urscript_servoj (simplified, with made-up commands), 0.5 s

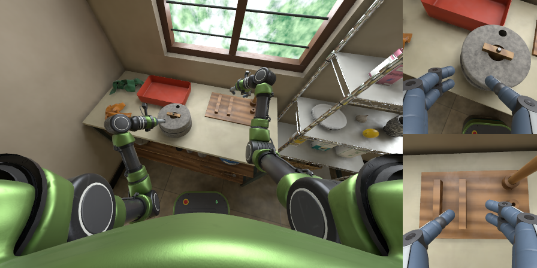R joints 7 32 87 39 -91 94, 734 -238 181, 43 -7 -90, -17 -98 0, 48, tips 0 -33 145, 12 32 147, -12 32 147. L joints 18 -1 132 50 -101 83, 519 250 191, 61 2 -79, 3 -100 0, 47, tips 0 33 145, 12 -32 146, -12 -32 147. Torso joints 567. Base. Camera 100 0 795, 49 0 -87, 0 -100 0
right: servoj([0.1301, 0.5524, 1.5264, 0.6816, -1.5835, 1.6367])
right: rq_move(159)
right: set_thumb([0.000, -0.033, 0.145])
right: set_index([0.012, 0.032, 0.147])
right: set_middle([-0.012, 0.032, 0.147])
left: servoj([0.3132, -0.0231, 2.3074, 0.8690, -1.7629, 1.4486])
left: rq_move(160)
left: set_thumb([0.000, 0.033, 0.145])
left: set_index([0.012, -0.032, 0.146])
left: set_middle([-0.012, -0.032, 0.147])
set_torso([0.567])
set_base([0.000, 0.000, 0.0000])

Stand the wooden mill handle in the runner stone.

right: servoj([0.3422, 0.6509, 1.3329, 0.7858, -1.5405, 1.3317])
right: rq_move(158)
left: rq_move(159)
left: set_index([0.012, -0.031, 0.146])
left: set_middle([-0.012, -0.031, 0.146])
